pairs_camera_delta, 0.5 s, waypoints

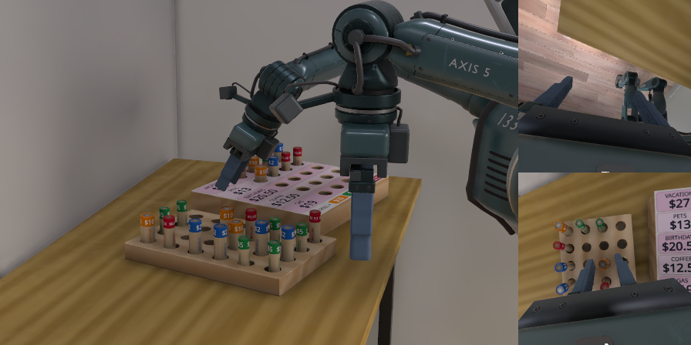R -55 13 1553, -45 79 43, 38 -26 89, 36. L 110 59 927, 0 96 28, 13 -28 95, 110. Base. Camera 583, 0 -96 -28

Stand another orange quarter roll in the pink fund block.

R: position x=-4 y=+22 z=-4 rotation rx=-0.2 ry=-0.4 rz=+0.2 | L: position x=+0 y=+0 z=+1 rotation rx=-0.1 ry=+0.0 rz=+0.1 | base forward=+0 left=+0 turn_left=+0.0
